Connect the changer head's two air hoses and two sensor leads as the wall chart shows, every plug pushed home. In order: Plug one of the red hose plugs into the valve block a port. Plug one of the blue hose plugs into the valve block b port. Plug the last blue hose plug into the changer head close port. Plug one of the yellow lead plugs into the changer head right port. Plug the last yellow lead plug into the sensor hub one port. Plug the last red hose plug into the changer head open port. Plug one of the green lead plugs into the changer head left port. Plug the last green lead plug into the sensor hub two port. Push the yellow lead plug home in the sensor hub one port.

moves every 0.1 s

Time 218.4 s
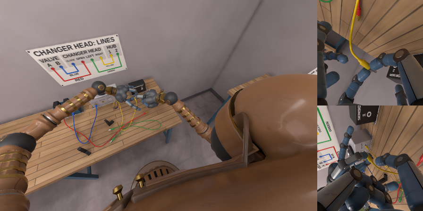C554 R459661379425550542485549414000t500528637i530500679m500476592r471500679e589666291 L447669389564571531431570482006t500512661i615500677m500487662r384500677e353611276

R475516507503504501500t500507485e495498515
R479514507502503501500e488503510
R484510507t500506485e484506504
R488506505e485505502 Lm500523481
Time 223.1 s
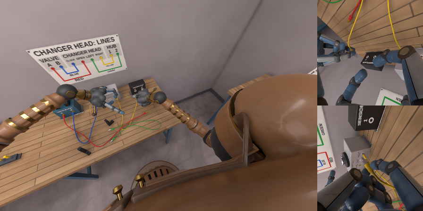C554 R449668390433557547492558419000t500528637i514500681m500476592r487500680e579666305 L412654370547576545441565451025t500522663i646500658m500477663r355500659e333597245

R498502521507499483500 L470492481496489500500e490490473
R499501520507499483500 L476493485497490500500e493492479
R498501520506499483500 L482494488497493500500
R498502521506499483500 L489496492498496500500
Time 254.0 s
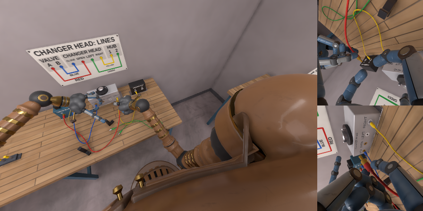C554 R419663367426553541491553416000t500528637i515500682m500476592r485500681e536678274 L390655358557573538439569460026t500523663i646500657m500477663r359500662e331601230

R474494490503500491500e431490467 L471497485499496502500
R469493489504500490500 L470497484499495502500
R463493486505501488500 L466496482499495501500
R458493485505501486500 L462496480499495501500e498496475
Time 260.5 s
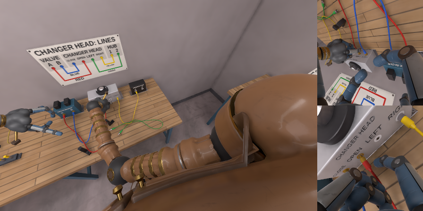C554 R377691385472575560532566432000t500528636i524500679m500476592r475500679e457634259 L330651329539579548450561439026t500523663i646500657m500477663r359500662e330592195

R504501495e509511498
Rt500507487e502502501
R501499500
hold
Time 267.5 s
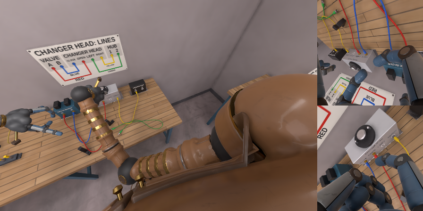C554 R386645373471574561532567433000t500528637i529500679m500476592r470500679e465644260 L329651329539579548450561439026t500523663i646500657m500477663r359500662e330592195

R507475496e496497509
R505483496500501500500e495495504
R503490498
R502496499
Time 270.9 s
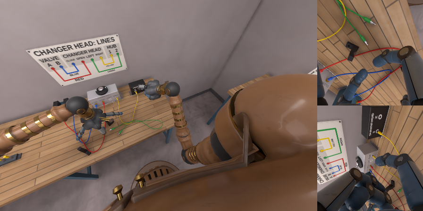C554 R471644388436557551479551417000t500528636i530500679m500476592r471500679e545677282 L401668325492599509564512424024t500521662i646500657m500478663r356500660e332595245

R540502534501489490500 L532517498495484496500
R537502532501490491500e551483548 L530518498495485496500
R533501528502491493500e545482538 L527517499497487495500
R528501522501493494500 L522513498498489496500
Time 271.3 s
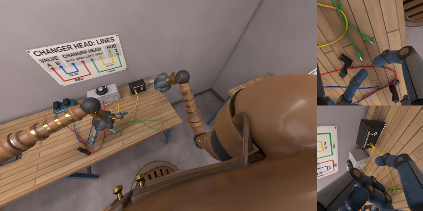C554 R486645401437564543498555416000t500528636i530500679m500476591r471500679e565671301 L414676324498600501580503440024t500521662i646500657m500478663r356500660e338605252

R521500516501495495500 L516509498498492497500
R512500510501496497500 L510506498499495498500
Rt500507486
Rt500507487 L501500499
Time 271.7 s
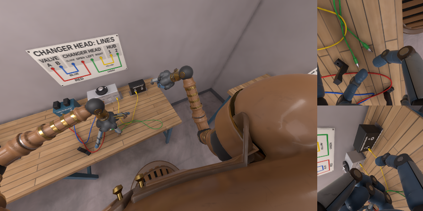C554 R490645405437566541505555417000t500528637i530500679m500476592r471500679e572667307 L418679324500600500584500445024t500521662i646500657m500478663r356500660e340610254

R500499498
Rt500507486
Rt500506485
hold
R499500499 L499500499
R499500498
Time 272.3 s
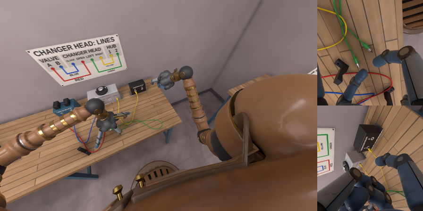C554 R490645405437566541504555417000t500527636i530500679m500476591r471500679e571668307 L417679324500600500584500445024t500521662i646500657m500478663r356500660e340610254

hold
Rt500507486
hold
L500499499
R500499499e510495504
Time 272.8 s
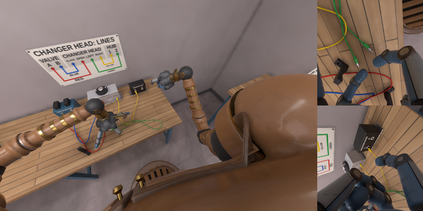C554 R490646405437566541504555417000t500528636i530500679m500476592r471500679e571668307 L417679324500600500584500445024t500521662i646500657m500478663r356500660e340610254

Re520491506
Re523490507
R501499499e524489507
Re525487508
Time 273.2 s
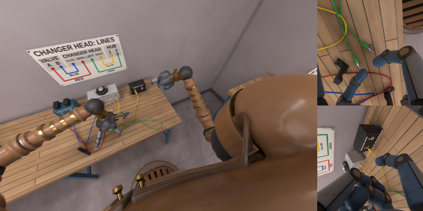C554 R490646405438566541504556417000t500528636i530500679m500476592r471500679e581664309 L417679324500600500584500445024t500521662i646500657m500478663r356500660e340610254

Re526486508
Rt500507486e526484509
Rt500507487e526483509
Re526481510
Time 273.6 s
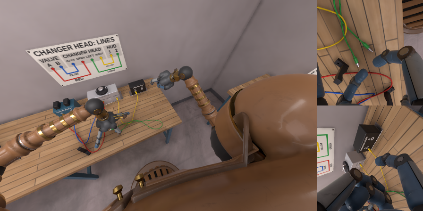C554 R490646405438566541504556417000t500528637i530500679m500476592r471500679e592657312 L417679324500600500584500445024t500521662i646500657m500478663r356500660e340610254

Rt500507486e526479510
Rt500506485e526478510
Re525477511
Re524476511
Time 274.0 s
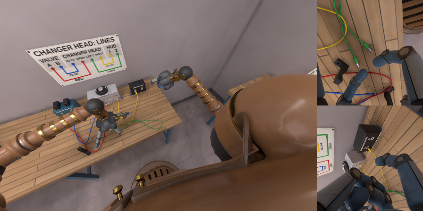C554 R490646405438567541504555417000t500528636i530500679m500476591r471500679e604648316 L417679324500600500584500445024t500521662i646500657m500478663r356500660e340610254

Re523474511
Re522472512
Rt500507486e521472512
Re519471512
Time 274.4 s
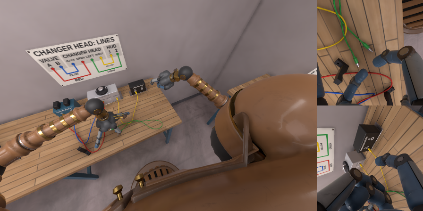C554 R490646405438567541504555417000t500527636i530500679m500476592r471500679e614636321 L417679324500600500584500445024t500521662i646500657m500478663r356500660e340610254

Re518469512
Re517468513
Re515468513
Re513469512
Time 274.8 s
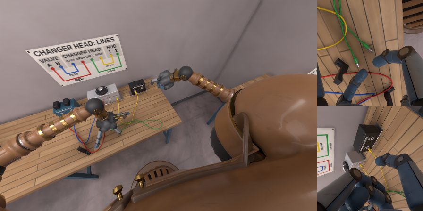C554 R490646405438566541504556417000t500528637i530500679m500476591r471500679e622622326 L417679324500600500584500445024t500521662i646500657m500478663r356500660e340610254

Re507479509
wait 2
Rt500507486
Rt500507487
hold
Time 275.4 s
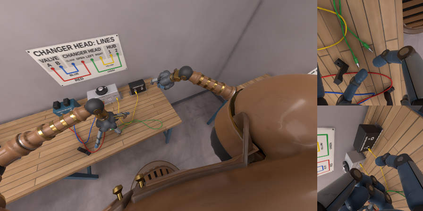C554 R490646405437566541504555417000t500528637i530500679m500476592r471500679e625616327 L417679324500600500584500445024t500521662i646500657m500478663r356500660e340610254

Rt500507486 L500505499
Rt500506485 L501515501
L503525503500501500500e506509503
L504533503e507511503
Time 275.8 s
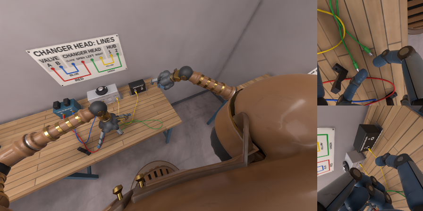C554 R490646405437566541504555417000t500528636i530500679m500476591r471500679e625617327 L418687325500600499583500445024t500521662i646500657m500478663r356500660e342613254

L504536503e508515501
L502534502501501500500e507515499
Rt500507486 L500528500
L500521499
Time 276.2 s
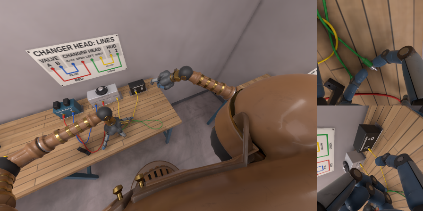C554 R490646405437566541504555417000t500527636i530500679m500476592r471500679e625616327 L419702326500600499583500444024t500521662i646500657m500478663r356500660e345619254

L499513499
L500505498
hold
L500500499
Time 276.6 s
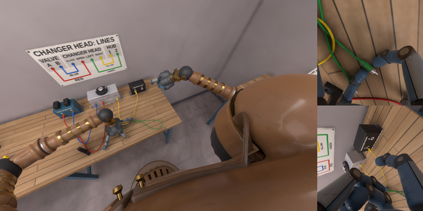C554 R490646405437566541504555417000t500528636i530500679m500476591r471500679e625616327 L419704326500600500583500444023t500521662i646500657m500478663r356500660e345620253

hold
Lt500496500m500505500r498500498
hold
Rt500507486 Lt500496500m500505500
Rt500507487 Lt500496500m500505500
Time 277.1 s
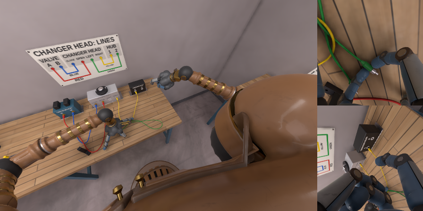C554 R490646405437566541504555417000t500528637i530500679m500476592r471500679e625616327 L419704326500600500583500444014t500517662i646500657m500484662r357500660e345620253

Lt500496500m500504500
Rt500507486 Lt500496500m500505500
Rt500506485 L500494499t500498499i499500501m500504498
L500482499t500491493i495500505m500514489r501500500
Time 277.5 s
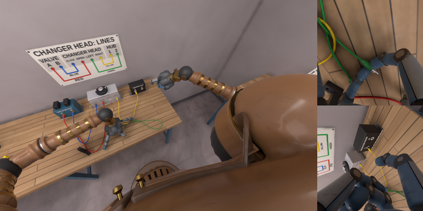C554 R490646405437566541504555417000t500528636i530500679m500476591r471500679e625616327 L419702326500600500583500444009t500514663i646500658m500486663r357500660e345620253

L500468499t500484487i493500506m500524479r504500503e494485505
L499456499t500483486i492500506m500526477r507500505e492479507
L499449499500501500500i492500506m500525478r506500504e492477509
Rt500507486 L499447501500504501500i492500506r503500502e493475513
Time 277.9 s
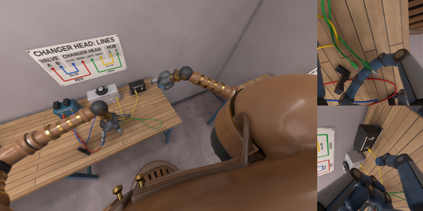C554 R490646405437566541504555417000t500527636i530500679m500476592r471500679e625616327 L419682326500600501582501443005t500512661i636500666m500488662r371500671e342612256

L498453504501508503500i492500505m500524479r501500500e495473516
L497466508503513504500i492500505e496473515
L497480510504516504500i492500505
L496491510504517504500i492500505r496500497
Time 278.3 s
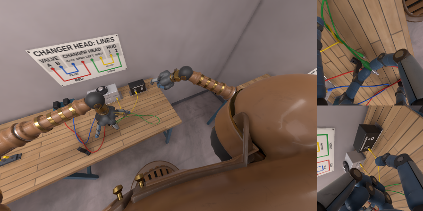C554 R490646405437566541504555417000t500528637i530500679m500476592r471500679e625616327 L417669330495600506568508427005t500512661i626500672m500488662r376500674e340601261

L496496510505517504500i491500505
L496498510505517504500
L496499510506517504500
L495498510506517503500i497500501e495487498
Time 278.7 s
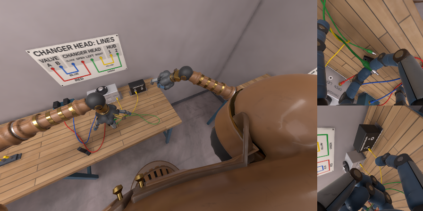C554 R490646405437566541504555417000t500528636i530500679m500476592r471500679e625616327 L416668336491598516545518413005t500512661i619500676m500488662r377500675e339596262

Rt500507486 L495498510506517502500
Rt500507487 L496499510507517502500
L496499510507517502500
Rt500507486 L495498509507517501500
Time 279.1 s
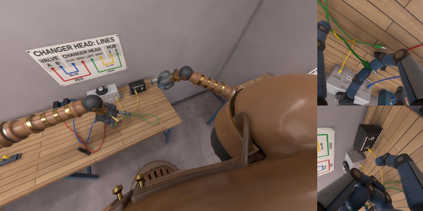C554 R490646405437566541504555417000t500528637i530500679m500476592r471500679e625616327 L414668342494596527520528406005t500512661i617500677m500488662r377500675e336592260

Rt500506485 L495498509507517501500i499500500e492492487
L496498510507517500500e493493487
L495499510507517500500e493495485
L495499509507517499500e493495484
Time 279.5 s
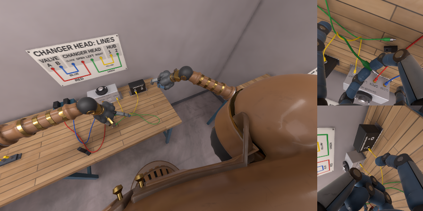C554 R490646405437566541504555417000t500527636i530500679m500476592r471500679e625616327 L413668347502593538494538408005t500512661i615500677m500488662r377500675e333589254

L495498510507517499500
Rt500507486 L495498510507517498500
R496499495 L495499510506517498500
R487500489500500501500 L496499510506517498500
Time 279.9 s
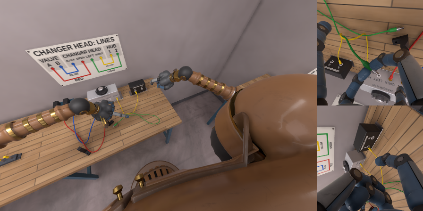C554 R488645403437566541504555417000t500528636i530500679m500476592r471500679e624617327 L411667353515589544471546416005t500512661i615500677m500488662r377500675e330586248

R477502482499501502500 L495499510506517497500
R469503476499501503500 L495499510506517496500e495490490
R464503471499500504500 L495498510506517496500
R463503469499500504500 L495498510506517496500
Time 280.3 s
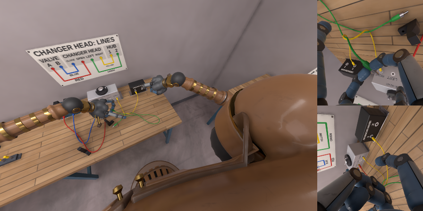C554 R474647393434564540501554416000t500528636i530500679m500476591r471500679e617625329 L410667358531583545453555431005t500512661i615500677m500488662r377500675e329582244

R463503470499500504500 L495499510505517495500
R462503470499500505500e469530501 L495498510505517495500
R462503470499501505500t500507486e467531500 L496498511505517495500
R462503469499501504500t500507487e466528500 L496499511505517495500
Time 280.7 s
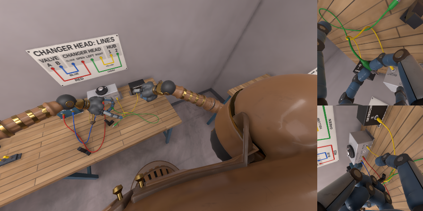C554 R457648380430560539497552415000t500528637i530500679m500476592r471500679e605637330 L408666363548577541441563450005t500512661i615500677m500488662r377500675e329583244

R462503469498500504500e465526499 L496499510504517495500
R462504470498500504500e465526497 L497499509503515495500
R463504470499500504500t500506485e464525496 L498499507503512496500
R464503470499501504500 L499499505502509497500
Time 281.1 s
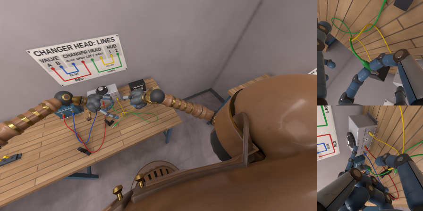C554 R440651366427557538493549413000t500528636i530500679m500476591r471500679e589649328 L407666366562572533437570466005t500512661i615500677m500488662r377500675e332594245

R466502472499501505500 L500499503501506498500
R470503475499500504500
R476502480500500503500e475515492
R483501485500500503500t500507486e480513491
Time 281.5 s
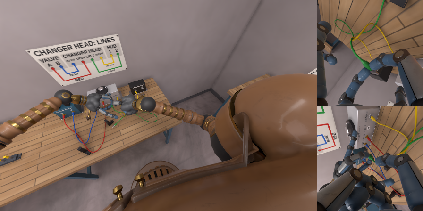C554 R427652357424554538491548413000t500527636i530500679m500476592r471500679e576657325 L408666367564571531437571469005t500512661i615500677m500488662r377500675e334597247

R489500489e488508495
R496500495e494502499
hold
hold
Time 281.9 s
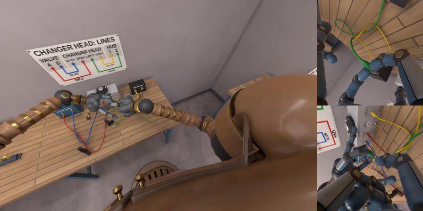C554 R425652355424553538490548413000t500528637i530500679m500476592r471500679e573659324 L407666367564571531437571468005t500512661i615500677m500488662r377500675e333597247

hold
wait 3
R502499500t500507486 L502498499
Rt500507487
L501499500
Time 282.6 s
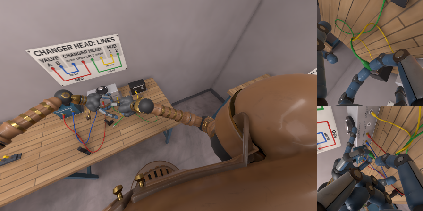C554 R425652355424553537490548413000t500528637i530500679m500476592r471500679e573659324 L408666367564571531437571468005t500512661i615500677m500488662r377500675e333597247

R501499499
Rt500506485
hold
R495504502501499501500
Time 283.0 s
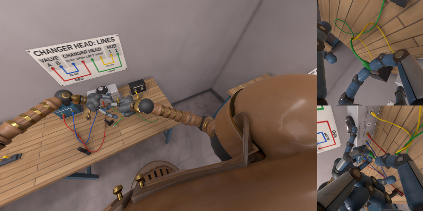C554 R425652355424553537490548413000t500528636i530500679m500476591r471500679e573659324 L408666367564571531437571468005t500512661i615500677m500488662r377500675e333597247

R488510507502497501500
R483516510502496501500
R479518512503496501500t500507486
R479517511502496502500
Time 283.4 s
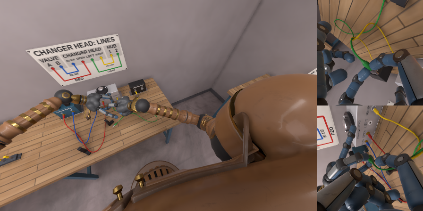C554 R416659360421550535495551414000t500528636i530500679m500476592r471500679e571658327 L408666367564571531437571468005t500512661i615500677m500488662r377500675e333597247

R481515510501497502500
R485511507501499501500
R489507504e488503500
R494504502
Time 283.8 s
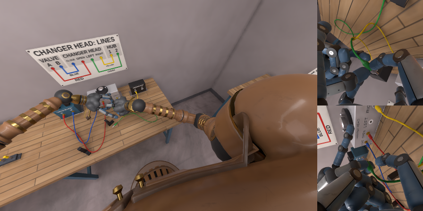C554 R409664363420550533496551414000t500528637i530500679m500476591r471500679e566658329 L408666367564571531437571468005t500512661i615500677m500488662r377500675e334597247

hold
hold
hold
Rt500507486i493500500r507500500
Rt500507487
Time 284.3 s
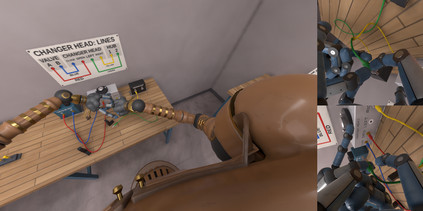C554 R409664363420549534496551414000t500528637i528500679m500476592r472500679e565658328 L408666367564571531437571468005t500512661i615500677m500488662r377500675e333597247

Ri493500500r507500500
Ri493500500r507500500
Rt500506486i493500500r507500500
Rt500506485i493500500r507500500
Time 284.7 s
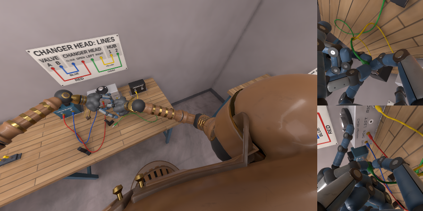C554 R409664363420549534496551414000t500528637i519500679m500476592r481500679e565658328 L408666367564571531437571468005t500512661i615500677m500488662r377500675e333597247

Ri493500499r507500499
Ri492500498r509500497
Ri492500498r510500496
Rt500507486r510500496
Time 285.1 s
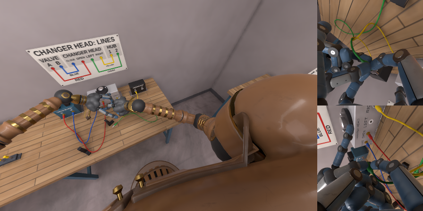C554 R409664363420549534496551414000t500527636i515500680m500476592r487500679e565658328 L408666367564571531437571468005t500512661i615500677m500488662r377500675e333597247

Ri491501497r511501495
Ri490501496r512501494 L502499499
Rr514501492
Rr515500491
hold
Lt500488491m500519484r495500497
